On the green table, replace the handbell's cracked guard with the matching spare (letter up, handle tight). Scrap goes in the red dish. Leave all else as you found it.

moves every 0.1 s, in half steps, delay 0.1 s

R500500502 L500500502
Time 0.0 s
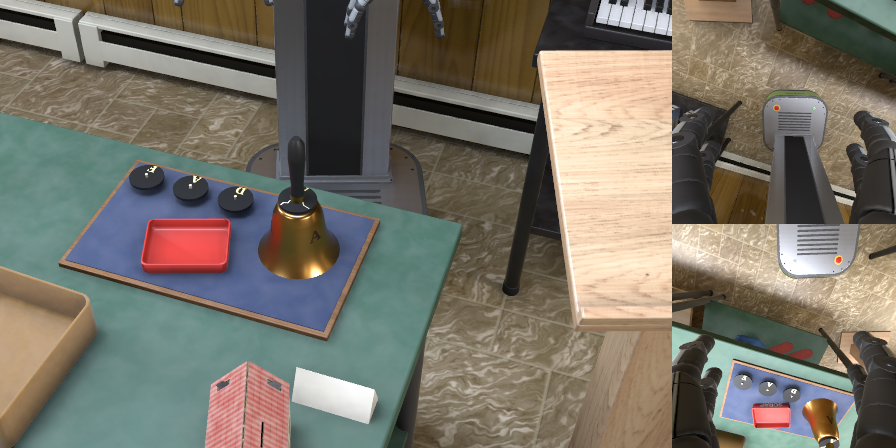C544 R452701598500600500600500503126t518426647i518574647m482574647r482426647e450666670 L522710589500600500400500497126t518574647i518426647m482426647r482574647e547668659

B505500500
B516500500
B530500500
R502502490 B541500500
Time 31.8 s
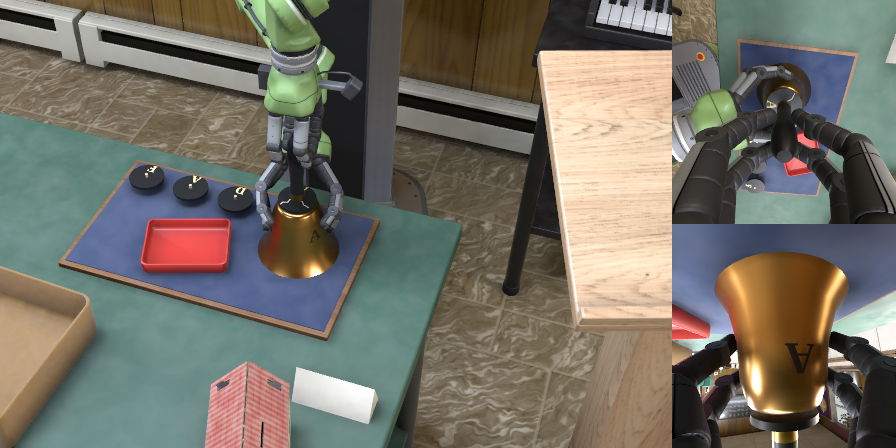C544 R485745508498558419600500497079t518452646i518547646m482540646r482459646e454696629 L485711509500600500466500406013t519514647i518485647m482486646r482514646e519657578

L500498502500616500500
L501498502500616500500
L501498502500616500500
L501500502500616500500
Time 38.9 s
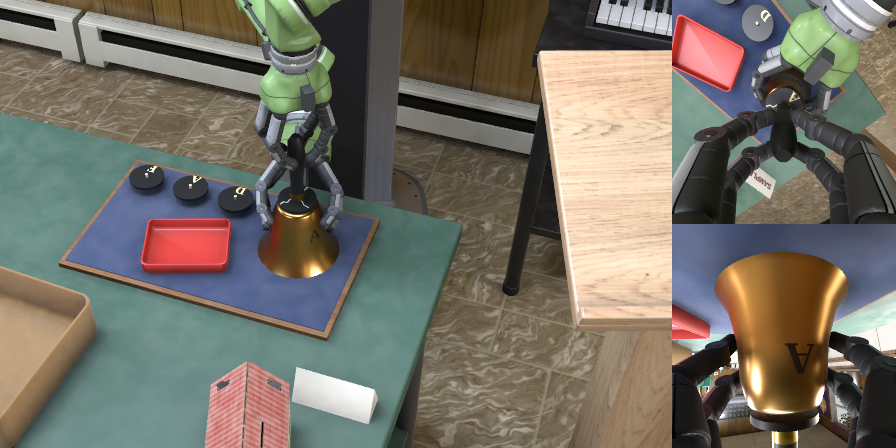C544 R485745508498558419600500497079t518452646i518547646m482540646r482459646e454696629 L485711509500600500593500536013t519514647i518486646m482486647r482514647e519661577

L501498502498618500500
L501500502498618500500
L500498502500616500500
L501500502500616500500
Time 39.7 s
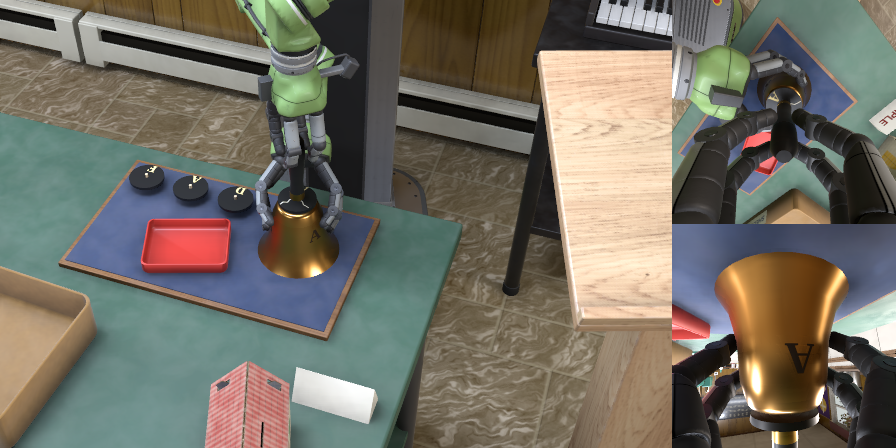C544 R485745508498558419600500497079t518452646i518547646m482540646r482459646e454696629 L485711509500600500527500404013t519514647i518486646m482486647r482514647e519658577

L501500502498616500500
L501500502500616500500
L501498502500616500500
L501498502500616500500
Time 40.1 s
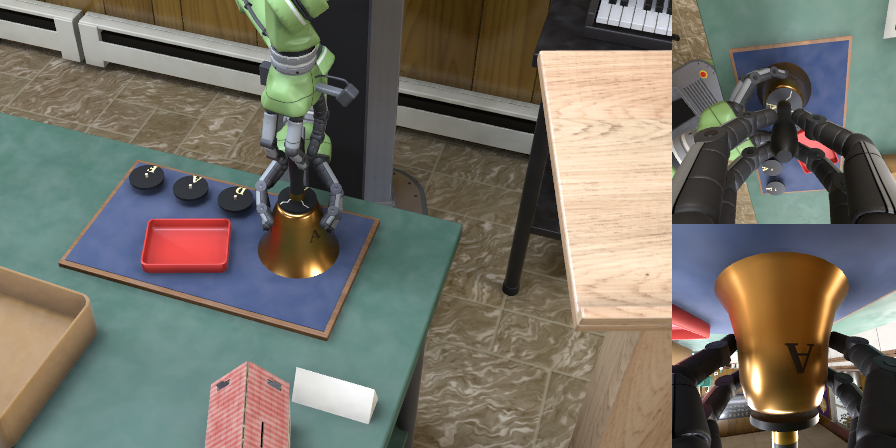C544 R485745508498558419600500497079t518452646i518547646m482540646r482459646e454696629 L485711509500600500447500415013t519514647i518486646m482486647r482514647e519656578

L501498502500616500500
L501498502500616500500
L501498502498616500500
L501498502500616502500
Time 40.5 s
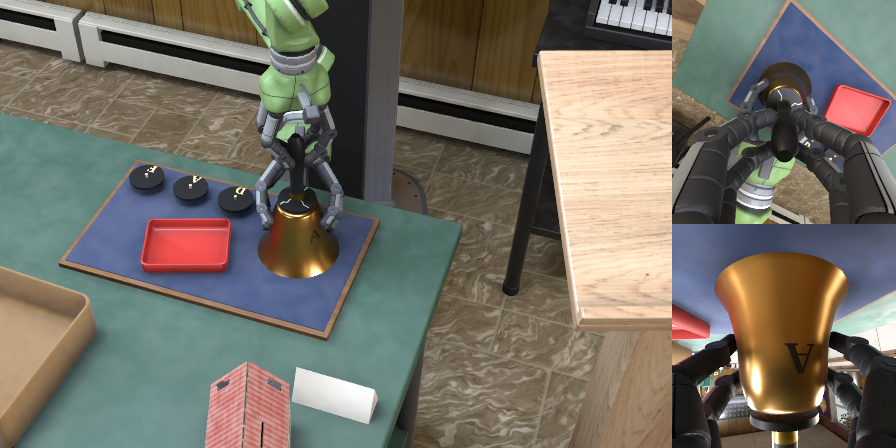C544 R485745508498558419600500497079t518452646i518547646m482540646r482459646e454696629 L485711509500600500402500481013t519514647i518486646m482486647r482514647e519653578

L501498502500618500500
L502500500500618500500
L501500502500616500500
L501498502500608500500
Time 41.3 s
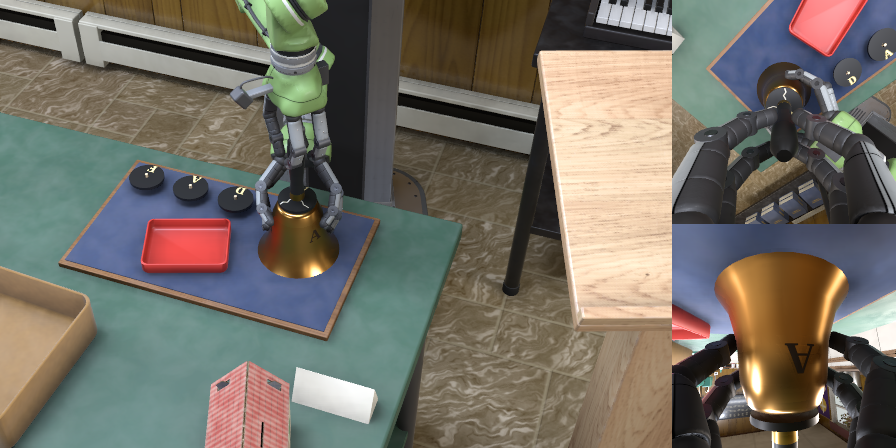C544 R485745508498558419600500497079t518452646i518547646m482540646r482459646e454696629 L485711509500600500451500587013t519514647i518486646m482486647r482514647e519648578

Lt500497500i500502501m500503500r500497500
Lt500494500i500504501m500505500r500495500
Lm500505500
Lt500494500i500506500m500506500r500495500
Lt500494500i500506500m500506500r500495500
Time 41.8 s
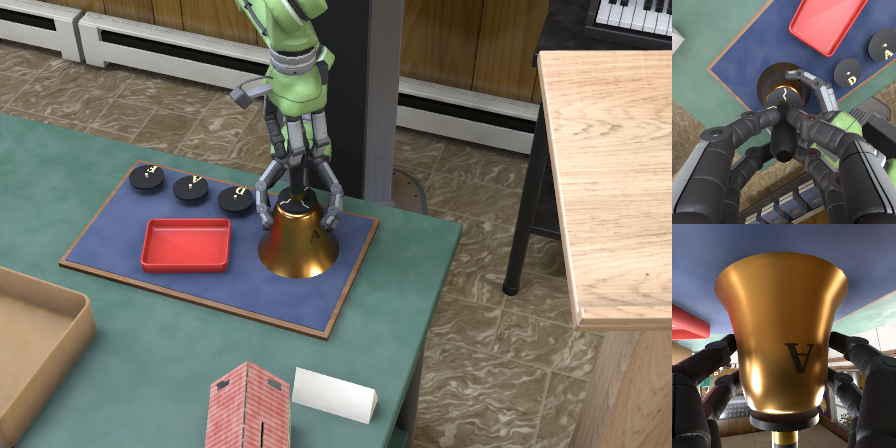C544 R485745508498558419600500497079t518452646i518547646m482540646r482459646e454696629 L485711509500600500451500587004t519509647i518489647m482490647r482510647e519648578

Li500506500m500506500r500495500
Lt500490495i500516493m500515493r500485493
Lt499481489i500528484m500527484r500473484
Lt499479488i500530481m500529482r500471482
L501498502500492502500t499474484i500537474m500536475r500464475
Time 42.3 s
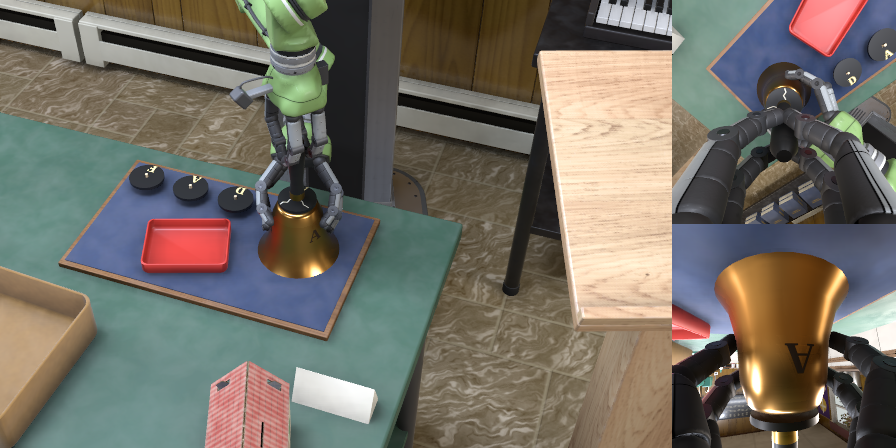C544 R485745508498558419600500497079t518452646i518547646m482540646r482459646e454696629 L485711509500600500451500587000t519505646i518494647m482495647r482506646e519648578

L501498502500476502500t500475485i500535476m500534477r500466477
L501498502500440500500
L501498502500406500500t500476485
L501498502500388500500t499475484i500537474m500536474r500465475
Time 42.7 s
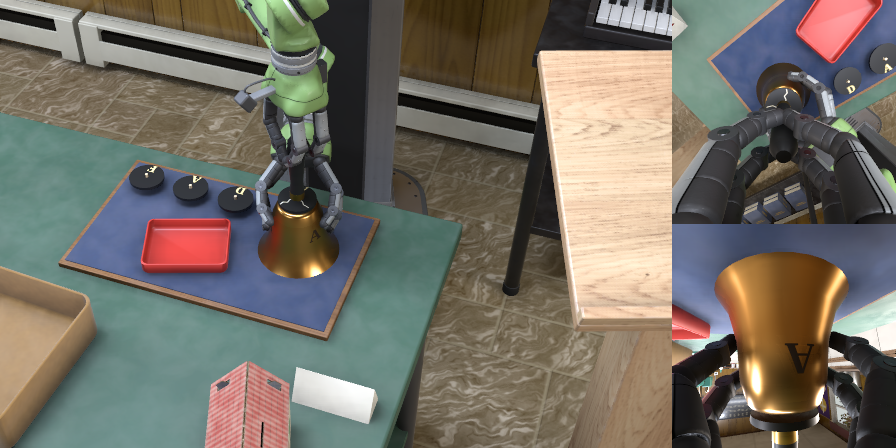C544 R485745508498558419600500497079t518452646i518547646m482540646r482459646e454696629 L485711509500600500434500576000t519504646i518494647m482495646r482504646e519649578

L501498502500384500500t499472481i500541469m500540470r500461471
L501498502500382500500t499469478i500544464m500543465r500458466
L501498502500384500500t500468476i500545462m500544462r500457463
L501498502500384500500
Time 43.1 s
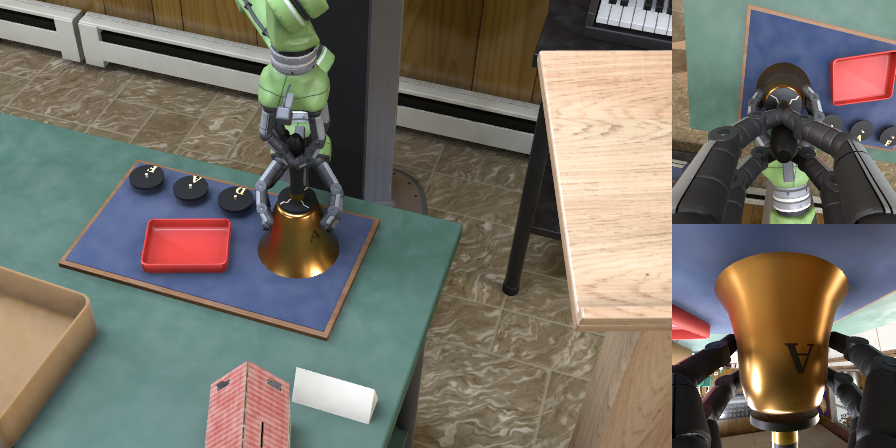C544 R485745508498558419600500497079t518452646i518547646m482540646r482459646e454696629 L485711509500600500400500504000t519503646i518494647m482495646r482504646e519653578

L501498502500382500500m500544463r500457464
L501498502500384500500
L501498502500384500500
L501498502500384500500
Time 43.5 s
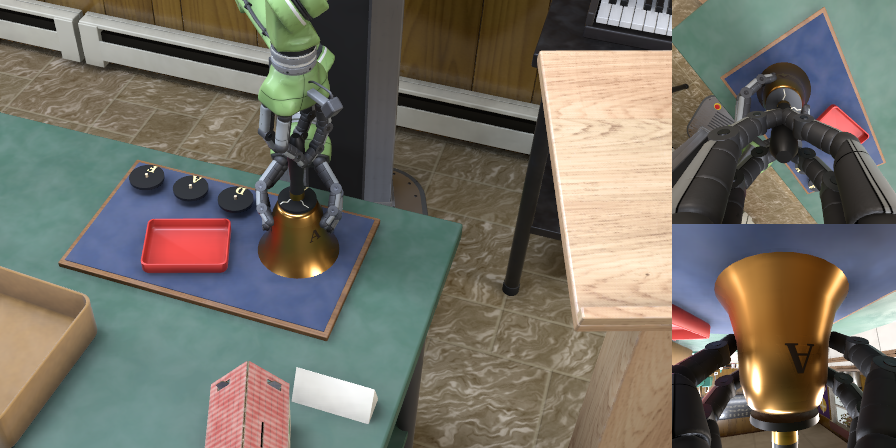C544 R485745508498558419600500497079t518452646i518547646m482540646r482459646e454696629 L485711509500600500429500429000t519503646i518494647m482495646r482504646e519655578

L501498502500384500500
L501498502500382500500
L501498502500382500500
L501498502500382500500
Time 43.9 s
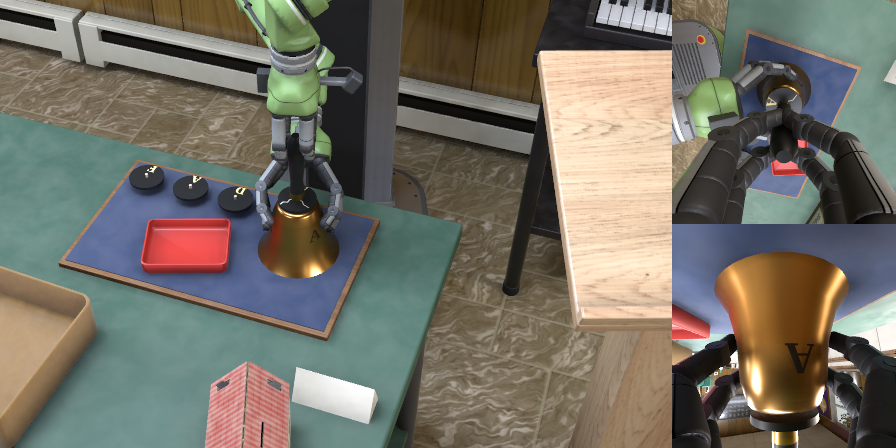C544 R485745508498558419600500497079t518452646i518547646m482540646r482459646e454696629 L485711509500600500505500400000t519503646i518494647m482495646r482504646e519658578

L501498502500384500500t499469477
L501498502500384502500
Ri500463494m500468493r500534491 L501498502500384502500
L501498502500384500500
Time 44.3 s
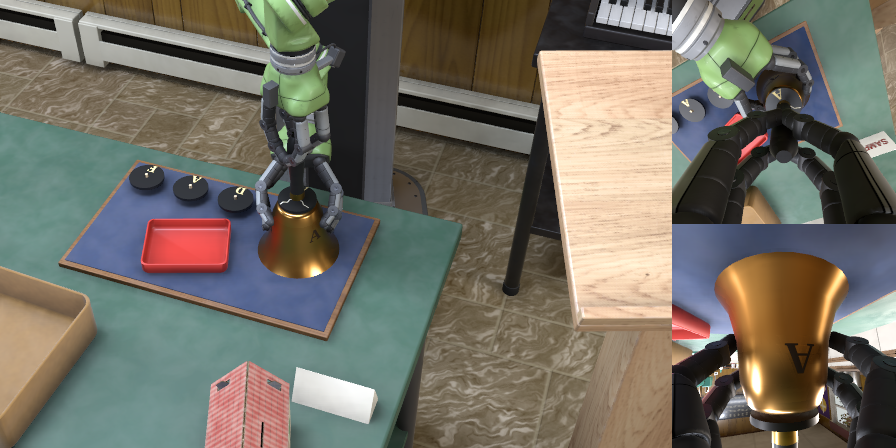C544 R485745508498558419600500497079t518452646i518547646m482540646r482459646e454696629 L485711509500600499577500436000t519503646i518494647m482495646r482504646e519659578

L501498502502382500500
L501498502500384500500
L501498502500384500500
L501498502500384500500
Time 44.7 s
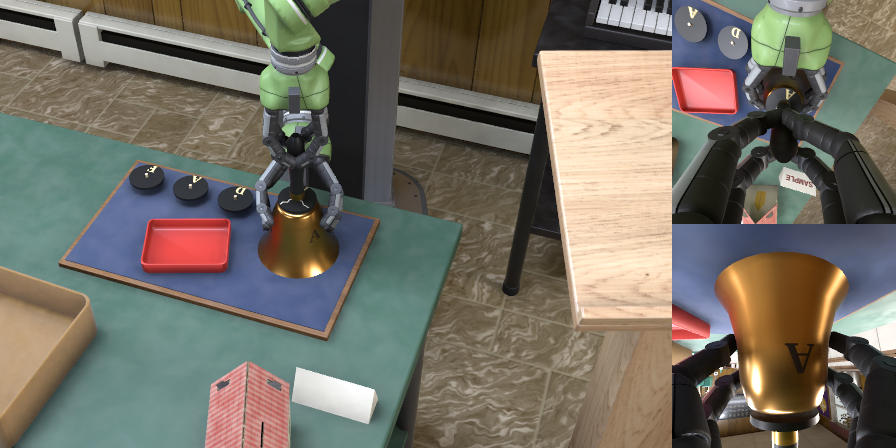C544 R485745508498558419600500497079t518452646i518547646m482540646r482459646e454696629 L485711509500600500599500514000t519503646i518494647m482495646r482504646e519660577

L501498502500382502500
L501498502500382502500
L501498502500382500500
L501498502500384500500
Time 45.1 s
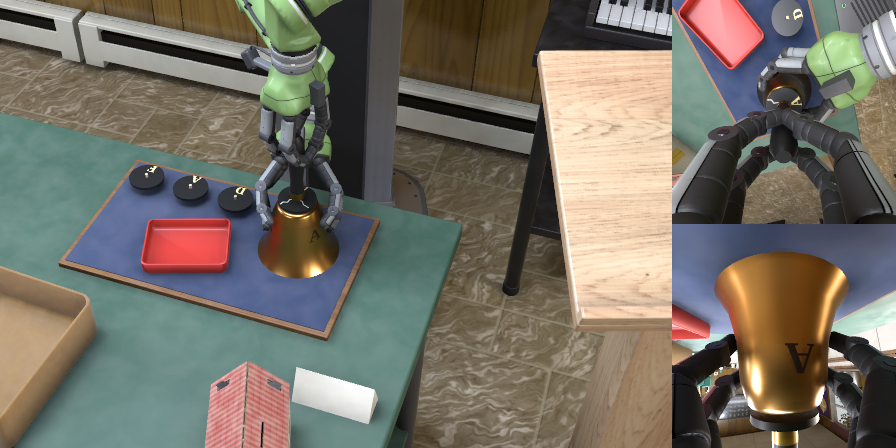C544 R485745508498558419600500497079t518452646i518547646m482540646r482459646e454696629 L485711509500600500556500583000t519503646i518494647m482495646r482504646e519661577

L501498502500392500500
L501498502500430500500
L501498502500470500500
hold
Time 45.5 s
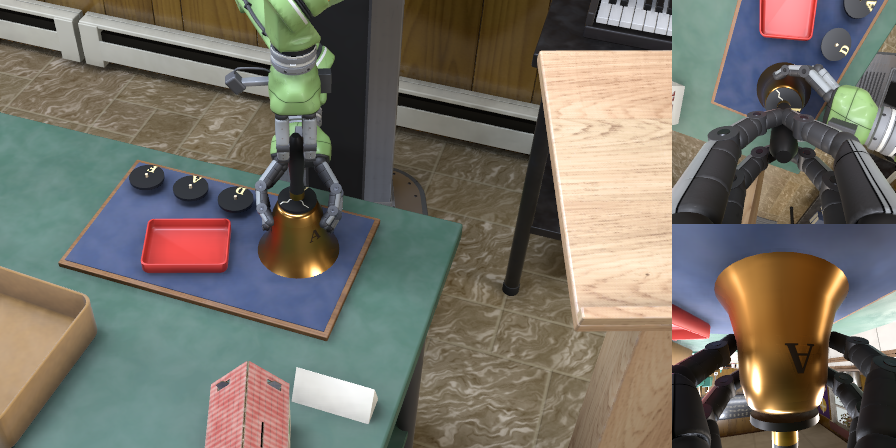C544 R485745508498558419600500497079t518452646i518547646m482540646r482459646e454696629 L485711509500600500489500599000t519503646i518494647m482495646r482504646e518662577

hold
L501498502500504500500i500544463r500458465
L502496500500506500500t499478485i500535475m500534475r500467476
L502496500500512500500t499496496i500512492m500512493r500490493
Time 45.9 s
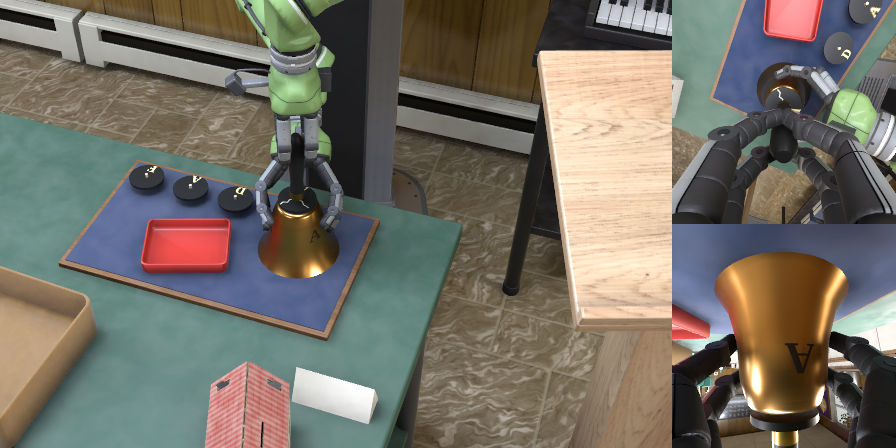C544 R485745508498558419600500497079t518452646i518547646m482540646r482459646e454696629 L485711509500600500487500599000t519503646i518494647m482495646r482504646e518662577

L501498502500524500500t499510501i500494500m500493500r500508501
L501498502500556500500t500510501i500492500m500491501r500509501
L501496502500588500500i500492501m500491501r500508501
L501498502500606500500t500505501i500494501
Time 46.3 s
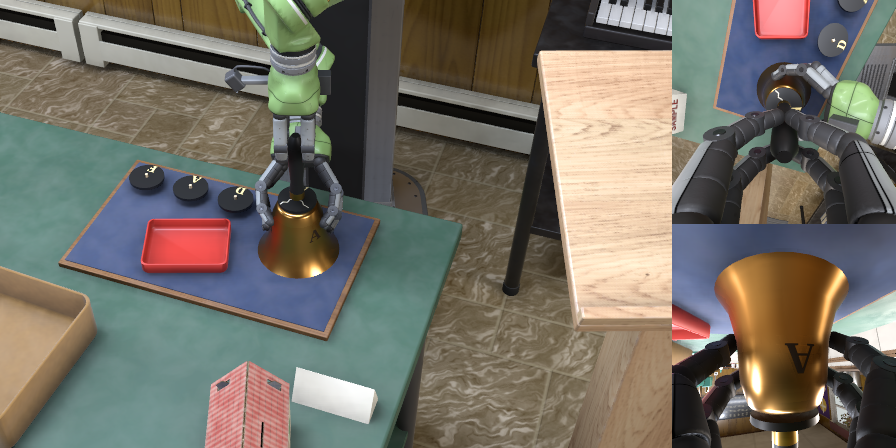C544 R485745508498558419600500497079t518452646i518547646m482540646r482459646e454696629 L485710508500600500508500600003t518510646i518491646m482491646r482509646e518661577

L501498502500608500500
L501498502500608500500i500499500
L501500502500608500500
L501500502500608500500
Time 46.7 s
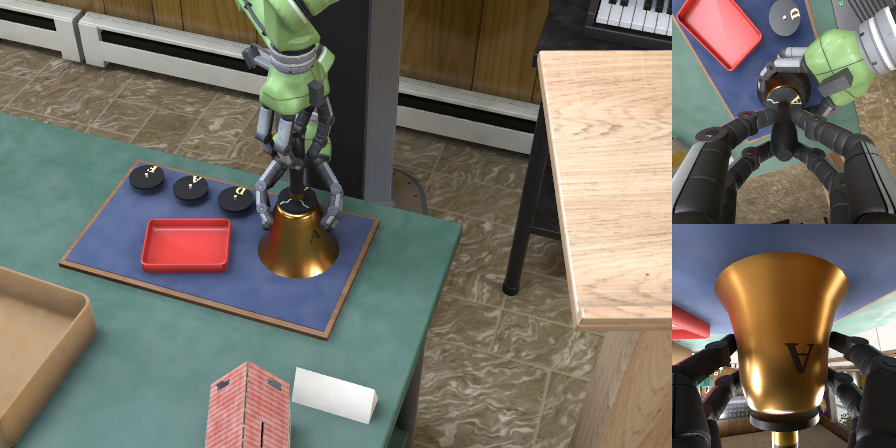C544 R485745508498558419600500497079t518452646i518547646m482540646r482459646e454696629 L485710508500600500574500567013t518515647i518486647m482486647r482514646e518660577

L501498502500608500500
L501498502500610500500
L501500502500610500500
L501498502500608500500
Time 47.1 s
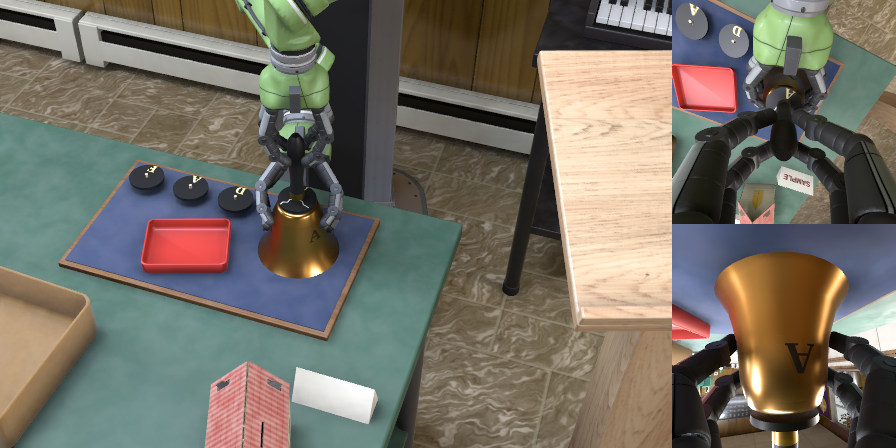C544 R485745508498558419600500497079t518452646i518547646m482540646r482459646e454696629 L485710509500600500600500496013t518515647i518486647m482486647r482514647e519660577

L501498502500608500500
L501498502500608500500
L501500502500608500500
L501498502500608500500
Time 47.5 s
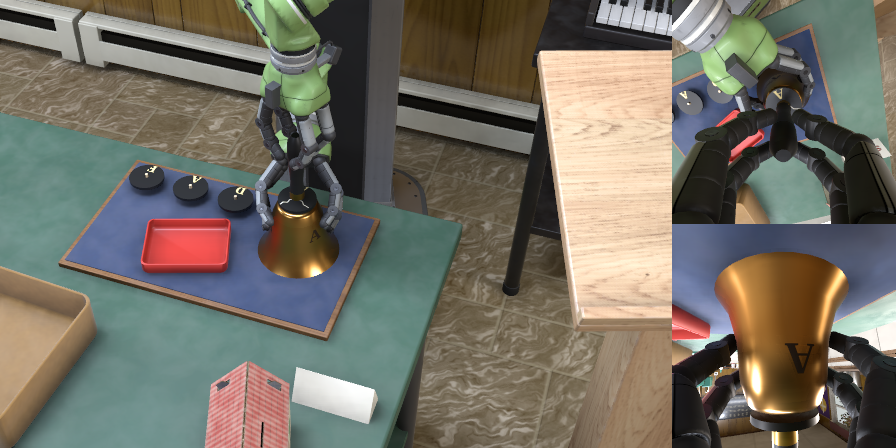C544 R485745508498558419600500497079t518452646i518547646m482540646r482459646e454696629 L485710509500600500569500428013t518515647i518486647m482486647r482514647e519658577

L501498502500608500500
L501498502500610502500
L501498502500608502500
L501498502498608500500
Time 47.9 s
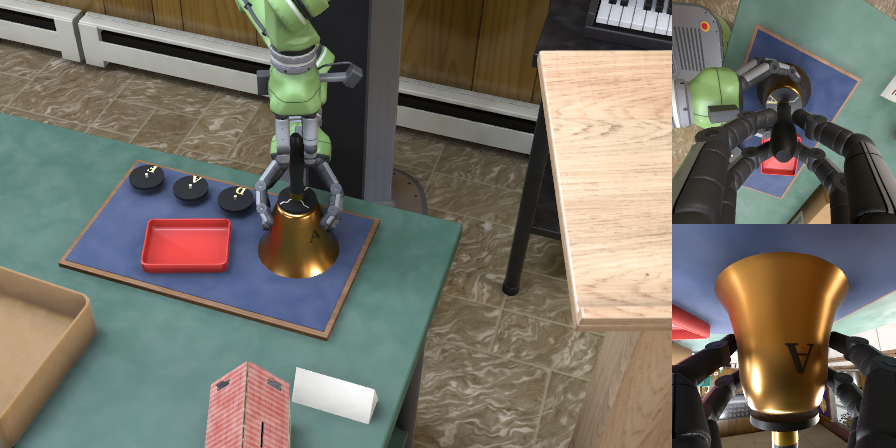C544 R485745508498558419600500497079t518452646i518547646m482540646r482459646e454696629 L485710509500600500499500400013t518515647i518486647m482486647r482514647e519657577

L501498502498608500500
L501500502500608500500
L501500502500608500500
L501498502500608500500
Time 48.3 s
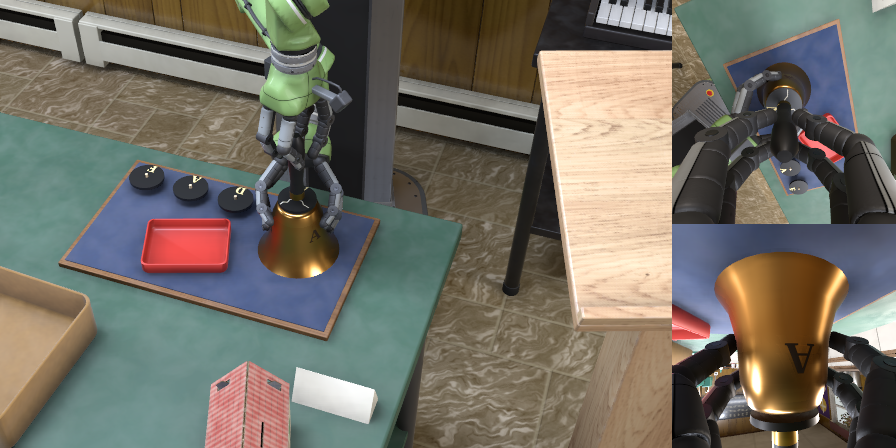C544 R485745508498558419600500497079t518452646i518547646m482540646r482459646e454696629 L485711509500600500429500429013t518515647i518486647m482486647r482514647e519655578

L501498502500602500500
L502496500498566500500
L501498502498526500500
L501500502500504500500
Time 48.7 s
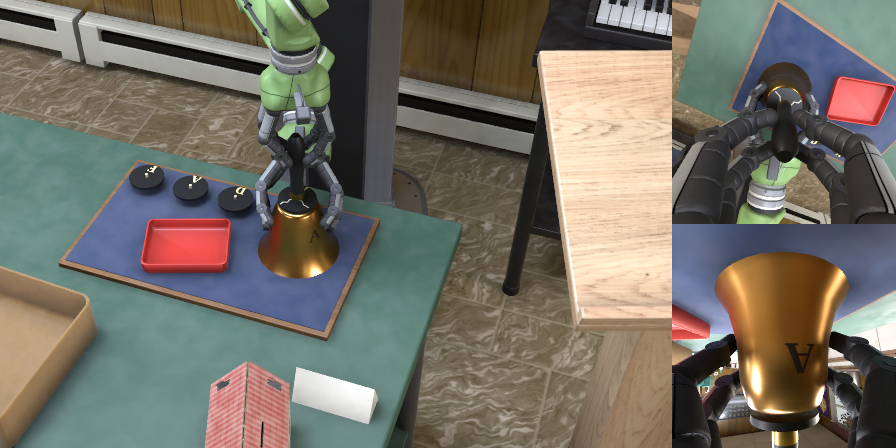C544 R485745508498558419600500497079t518452646i518547646m482540646r482459646e454696629 L485710508500600500401500487013t518515647i518486647m482486647r482514647e519653578

hold
hold
Lt500497500i500503500m500503500r500497500
Lt500495500i500505500m500505500r500495500
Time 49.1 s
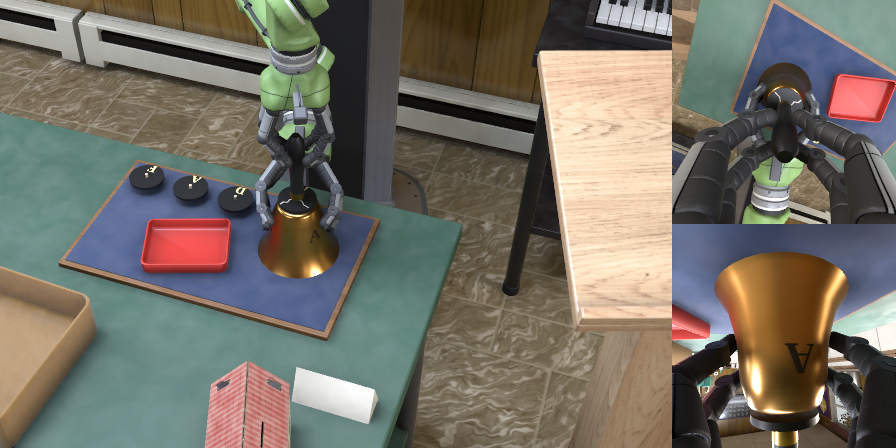C544 R485745508498558419600500497079t518452646i518547646m482540646r482459646e454696629 L485710508500600500401500489013t518515647i518486647m482486647r482514647e519653578

Lt500495500m500505500
Lt500495500i500505500m500505500r500495500
Lt500495500i500505500m500505500r500495500
Lt500495500i500505500m500505500r500495500
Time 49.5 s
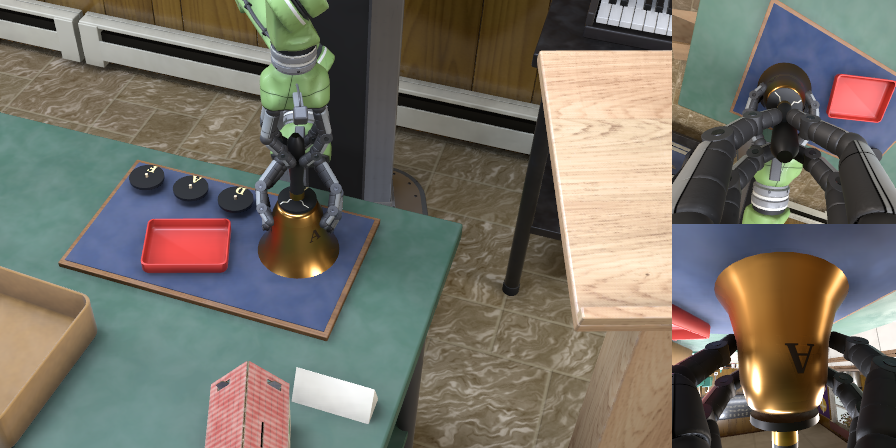C544 R485745508498558419600500497079t518452646i518547646m482540646r482459646e454696629 L485710509500600500401500489002t518509647i518491647m482491647r482510647e519653578

L501498502t500495497i500507496m500508496r500492496
Lt500484492i500522488m500523488r500477488
Lt500476485i500534478m500534478r500466478
Lt500475485i500534477m500534477r500466477
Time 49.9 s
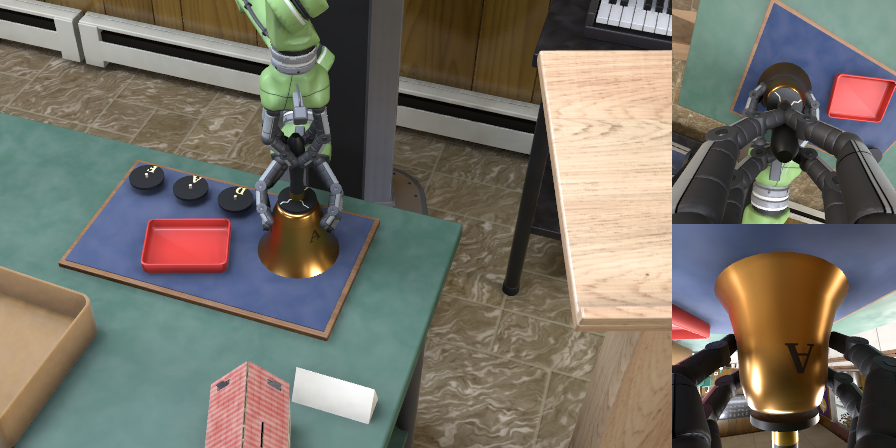C544 R485745508498558419600500497079t518452646i518547646m482540646r482459646e454696629 L485711509500600500401500489000t519505646i518495645m482495646r482506646e519653578

Li500533478
L501496502500492500500r500467478
L501496502500476500500
L501496502500440500500
L500496502500404502500
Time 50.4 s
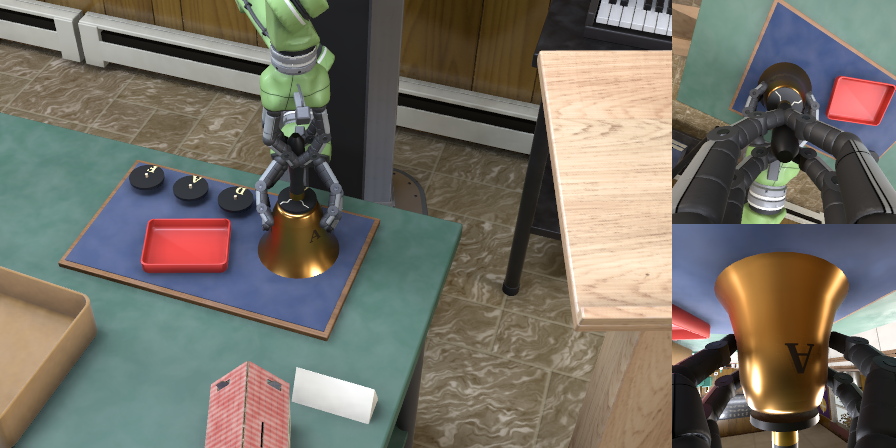C544 R485745508498558419600500497079t518452646i518547646m482540646r482459646e454696629 L485711509500600500402500482000t519505646i518495645m482496646r482505646e519653578

L500496502500386502500t499475484i500535476m500535476r500465476
L501496502500382500500t499472481i500538471m500538471r500462471
L501496502500380500500t500469479i500541467m500541467r500459467
L502496500500380500500t500468477i500543464m500543464r500457464
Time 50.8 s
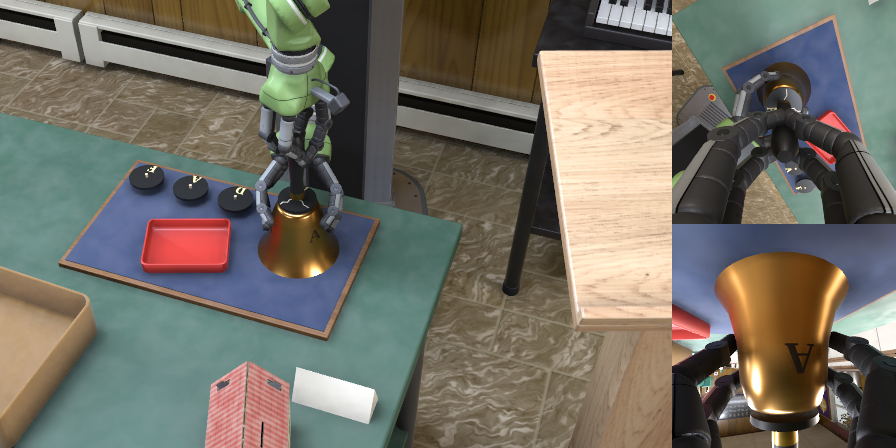C544 R485745508498558419600500497079t518452646i518547646m482540646r482459646e454696629 L485710509499600500440500420000t519505646i518495645m482495646r482505646e519656578

L501496502500382500500
L502496500500382500500i500543465
L502496500500380500500r500458465
L501496502500380500500
